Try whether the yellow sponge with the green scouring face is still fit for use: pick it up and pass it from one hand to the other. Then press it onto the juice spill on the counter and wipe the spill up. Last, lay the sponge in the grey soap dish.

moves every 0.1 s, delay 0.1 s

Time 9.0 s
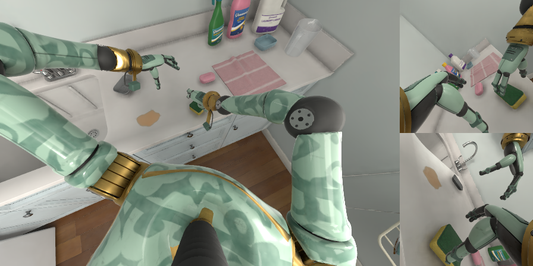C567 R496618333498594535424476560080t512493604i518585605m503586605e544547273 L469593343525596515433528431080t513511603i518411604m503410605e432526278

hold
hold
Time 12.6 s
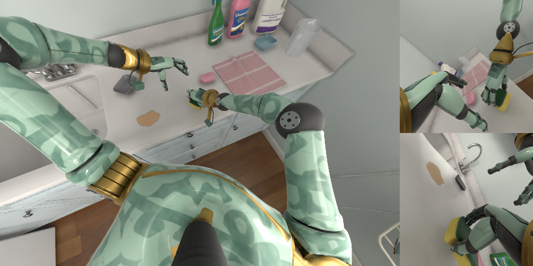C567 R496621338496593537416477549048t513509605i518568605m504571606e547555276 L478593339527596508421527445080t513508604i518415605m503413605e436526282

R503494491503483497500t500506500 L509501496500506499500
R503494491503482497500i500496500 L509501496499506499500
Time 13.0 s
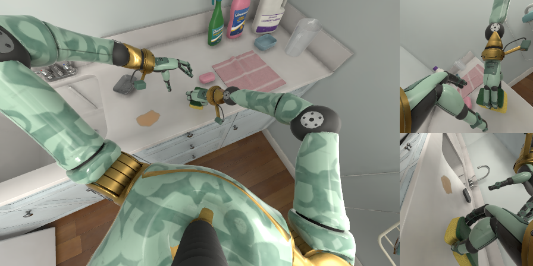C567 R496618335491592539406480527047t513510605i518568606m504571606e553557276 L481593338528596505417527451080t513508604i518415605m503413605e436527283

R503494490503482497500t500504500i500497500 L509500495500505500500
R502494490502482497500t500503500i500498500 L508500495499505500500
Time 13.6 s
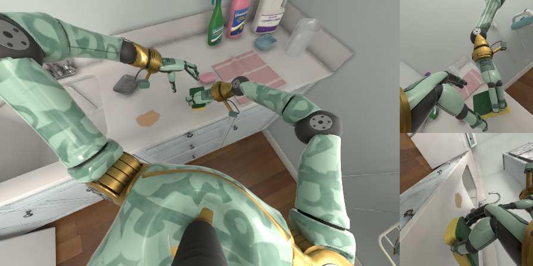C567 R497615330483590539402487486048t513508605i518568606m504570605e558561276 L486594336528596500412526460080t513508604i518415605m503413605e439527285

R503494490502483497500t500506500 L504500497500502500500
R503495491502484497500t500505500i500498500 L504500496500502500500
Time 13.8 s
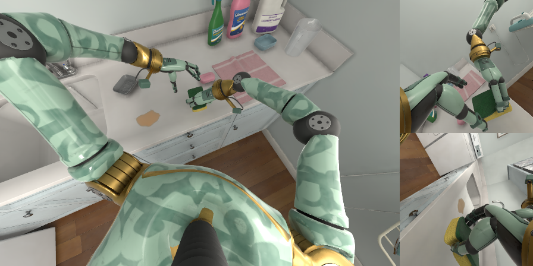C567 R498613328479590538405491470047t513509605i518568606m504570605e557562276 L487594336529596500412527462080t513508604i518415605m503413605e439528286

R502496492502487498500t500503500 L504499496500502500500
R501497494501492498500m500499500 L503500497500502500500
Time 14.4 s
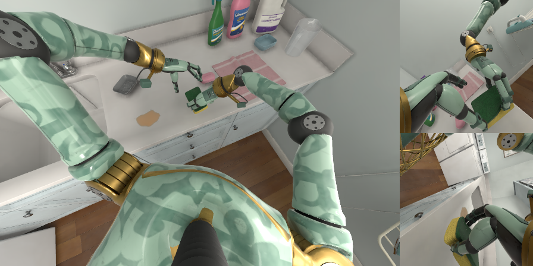C567 R498612327476590537410494456048t512508605i518568606m504570605e555563276 L488594335529596499411527464080t513508604i518415605m503413605e440528287

Ri500496499 L501502498e505502506
Rt500505500m500498500 L503510499499500499500
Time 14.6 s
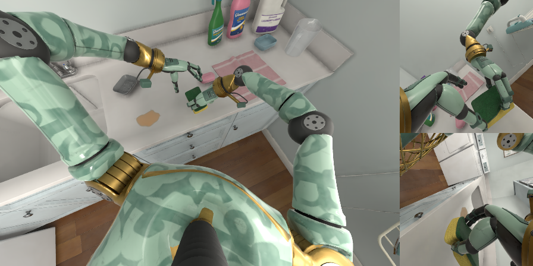C567 R498612327476590537410494456045t513510604i518567605m504569605e555563276 L488594336529596499411527464080t513508604i518415605m503413605e440528287

Rt500504500i500498500 L506520500497500499500
Rt500503500 L508527500497500499500
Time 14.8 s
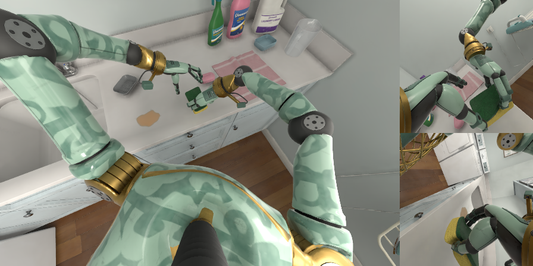C567 R498612327476590537410494456045t513510604i518567605m504569605e555563277 L489597336530595497411527464080t513508604i518415605m503413605e440529289

Rt500503500 L508529500498500499500
Ri500498500 L507525498499500499500
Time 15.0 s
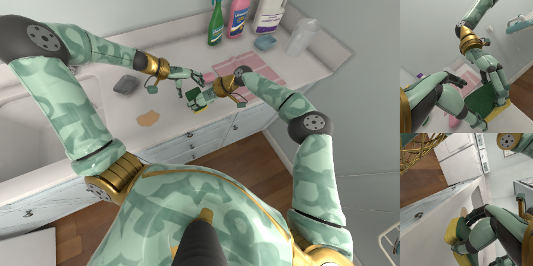C567 R498612327476590537410494456046t513510604i518567605m504569605e555563277 L491603336531595495411527463080t513508604i518415605m503413605e440532292

Rt500503500m500499500 L506518497
Rt500503500i500498500 L504509496
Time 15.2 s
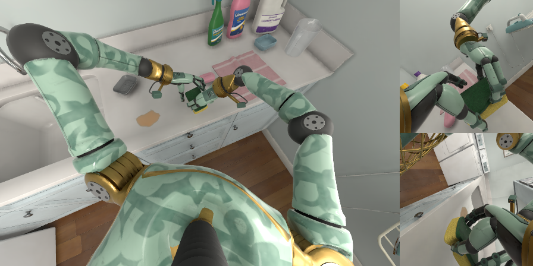C567 R498612327476590537410494456047t513509605i518568605m504569605e555563276 L492609336531595494411527463080t513508604i518415605m503413605e439536295

hold
Rt500503500i500498500
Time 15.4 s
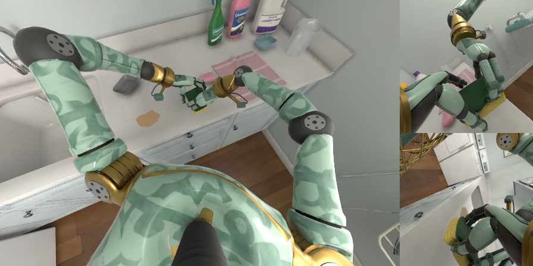C567 R498612326476590537410494456048t513509605i518568605m504570605e556563276 L493610336531595494411527463080t513508604i518415605m503413605e439538296

hold
Rt500505500i500497500m500498500 Lt500493500i500503500m500505500
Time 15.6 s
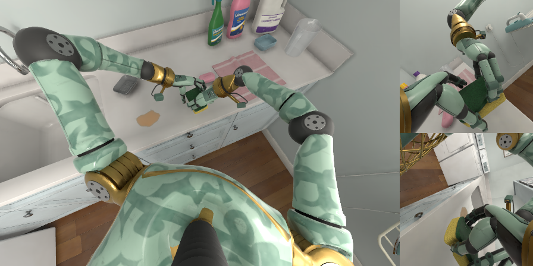C567 R498612327476590537410494456048t513508605i518568605m504570605e556563276 L493610336531595494411527463080t513508604i518415605m503413605e439538297

Rt500507500i500496500m500497500 Lt500487500i500510500m500512500
Rt500508500i500495500 Lt500487500m500512500
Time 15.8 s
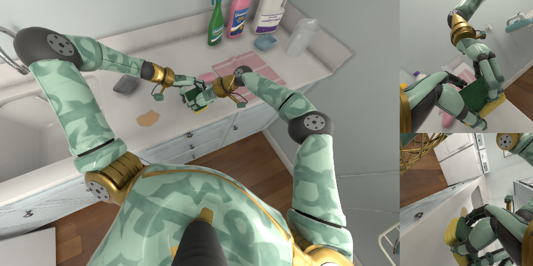C567 R498612327476590537410494456047t513509605i518568605m504570605e555563276 L493610336531595494411527463070t513501605i518419607m504418605e439538297

Lt500488500m500512500
Rt500505500i500497500 Lt500494500i500507499m500505500
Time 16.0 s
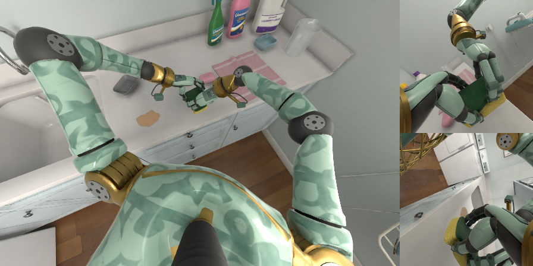C567 R498612327476590537410494456045t512510605i518567606m504569605e555563276 L493610336531595494411527463059t513496604i518424606m504424605e439538297

Rm500499500 Lt500495500i500503500m500505500
Rt500503500i499499500 Lt500496500i500504500m500505500
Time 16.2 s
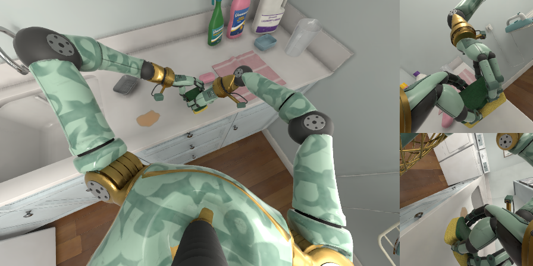C567 R498612327476590537410494456045t512510605i518567606m504569606e555563276 L493610336531595494411527463054t513493604i518427606m504426605e439538297

Li500504500m500505500
Rt500502500
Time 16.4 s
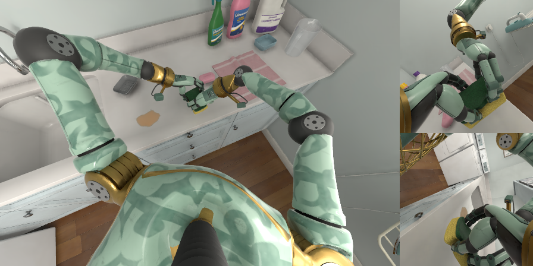C567 R498612327476590537410494456046t512510605i518567606m504569606e555563276 L493610336531595494411527463052t513493604i518428606m504428605e439538297

Lt500498500i501500500m500501500
Lt500493500i500502500m500502500
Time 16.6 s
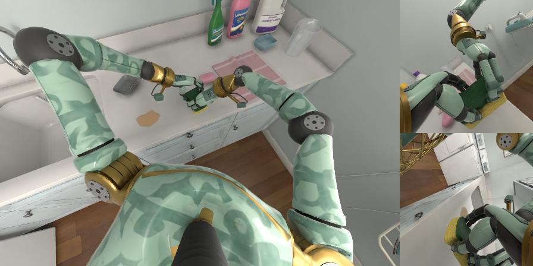C567 R498612327476590537410494456047t512509605i517568606m504569606e555563276 L493610336531595494411527463051t513493604i518429606m504429606e439538297

Rt501506499i500497499m500498499 Lt500491500i500504500
Rt501508499i500495499m500497499
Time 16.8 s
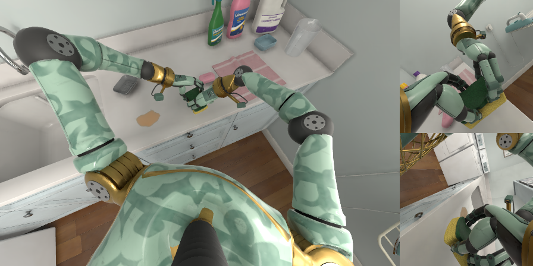C567 R498612327476590537410494456047t512509605i517568606m504569606e555563276 L493610336531595494411527463050t513492605i518429606m504429606e439538297

Lt500492499m500504499
Rt500506500i500496500m500498500 Li500504499
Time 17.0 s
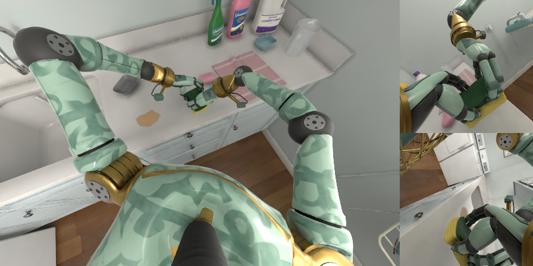C567 R498612327476590537410494456045t513510604i517567605m504569605e555563276 L493610336531595494411527463047t513489605i518430606m504429606e439538297

Rt500504500i500497500 Lt500493499i500504499m500505499
Rt500503500i500498500m500499500 Li500504500
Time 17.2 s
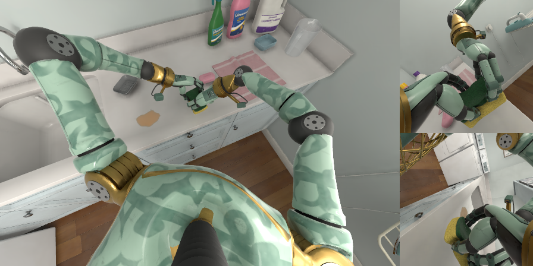C567 R498612327476590537410494456044t513511605i517566605m504568605e555563276 L493610336531595494411527463044t513488604i518432605m504430605e439538297

Rt500503500 Lt500496500i500503500
Rt500502500i500499500 Lt500497500i500502500m500503500
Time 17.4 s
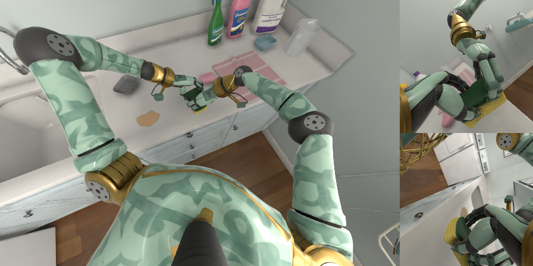C567 R498612327476590537410494456045t512510605i517567605m504568605e555563276 L493610336531595494411527463043t513487604i518432605m504431605e439538297

Rt500498500i500503500m500504500 Lt500498500i500501500
Rt500491501i500511501m500510501
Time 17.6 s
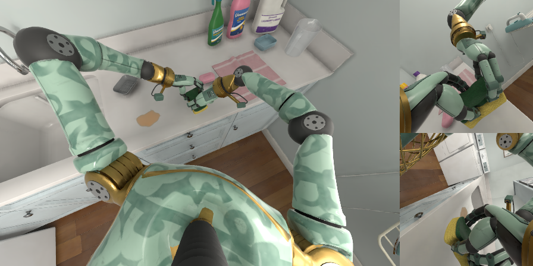C567 R498612327476590537410494456048t512508605i517568605m503570605e555563276 L493610336531595494411527463044t512489604i518432605m504431605e439538297

Rt500487500i500515500m500514500 Lt500498500m500502500
Rt501489499i500513499m500511499 Li500501500
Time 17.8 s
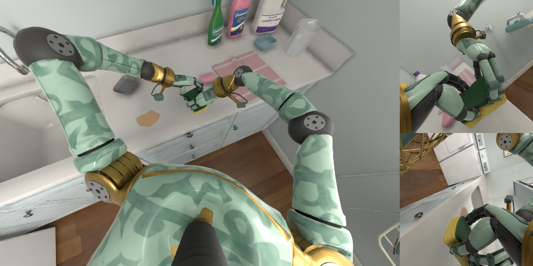C567 R498612327476590537410494456060t512503605i518575606m503576606e555563276 L493610336531595494411527463045t512489604i518432605m504431605e439538297

Ri500507499m500506499
R501498496i500502500
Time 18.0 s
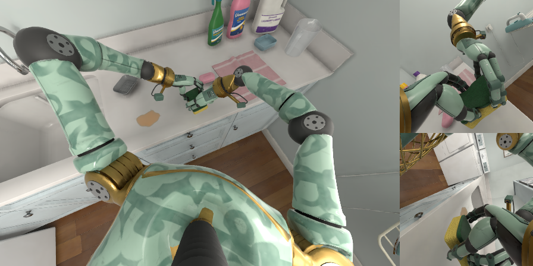C567 R498612327476590537410494456074t513496605i518583605m503583605e555563276 L493610336531595494411527463046t512490605i518432605m504431605e439538297

R503490493t500499500 Lt501495500i500502500
R507481489i500499500 Lt501493500i500503500m500503500
